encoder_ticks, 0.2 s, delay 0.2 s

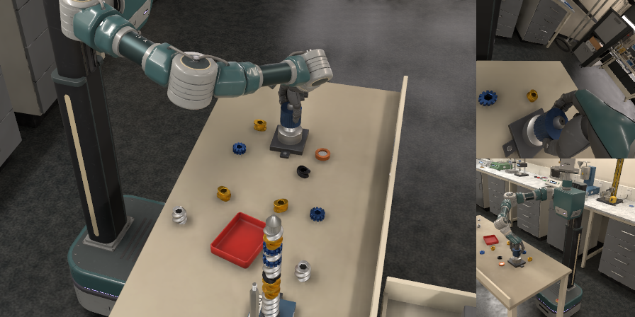R joints 83 23 -97 73 -56 71 93, 526 23 885, 3 1 -100, -59 81 -1, 48, tips 15 17 124, 24 80 125, 6 80 125, -10 40 62, -21 39 56. Torso joints 691. Base. Camera 851 -1353 1919, -25 72 -65, 95 32 -1
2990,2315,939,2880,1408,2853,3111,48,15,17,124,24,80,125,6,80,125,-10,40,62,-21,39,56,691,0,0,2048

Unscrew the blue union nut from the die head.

2999,2136,913,2674,1353,3182,2631,33,16,34,121,23,69,124,6,69,123,-10,40,58,-21,39,53,691,0,0,2048
